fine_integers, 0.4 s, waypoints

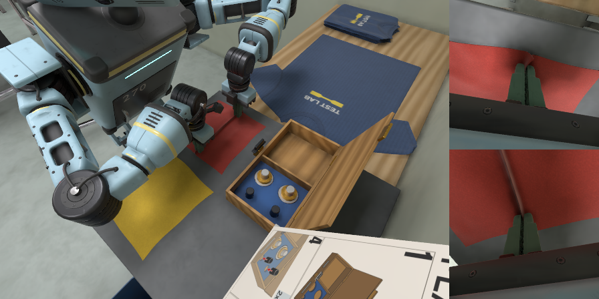R 370 -34 865, 0 2 -100, 100 -4 0, 2. L 373 170 865, 0 0 -100, 100 -3 0, 2. Base. Camera 718 -310 1464, -38 44 -81, 77 63 -2
37037,-3395,86517,-22591,-21695,-190,220,37281,16968,86479,22539,21870,34,207,0,0,0

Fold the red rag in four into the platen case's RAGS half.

37004,-3387,93238,-22598,-21693,-156,0,37267,16962,93271,22537,21892,12,38,-21,4,2
